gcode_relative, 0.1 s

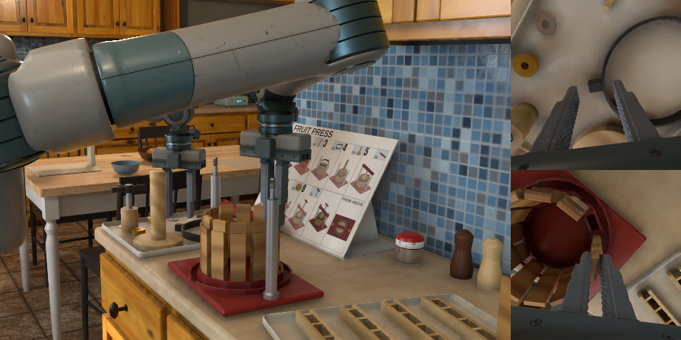R 586 -24 145, 0 0 -100, 44 -90 0, 13. L 597 434 53, 0 0 -100, 70 -71 0, 46. Base. Camera -26 -955 443, 51 84 -18, 85 -52 1

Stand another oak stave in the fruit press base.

T1 G91 G1 X1.0 Y0.3 Z-5.1 A0.0 B0.0 C0.0 S0.2
